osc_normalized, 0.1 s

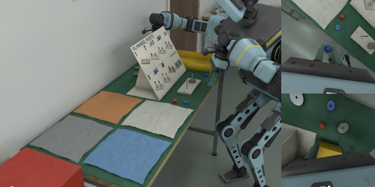R 396 -503 79, -1 6 -100, -32 -94 -6, 61. L 443 125 134, 27 -13 -95, -42 -91 0, 25. Base. Camera 1205 1135 721, -34 -82 -46, -92 40 -4

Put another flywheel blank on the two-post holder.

[0.016, 0.002, -0.001, -0.009, 0.001, -0.005, -0.10, 0.000, 0.000, 0.000, 0.000, 0.000, 0.000, 0.64, 0.000, 0.000, 0.000]
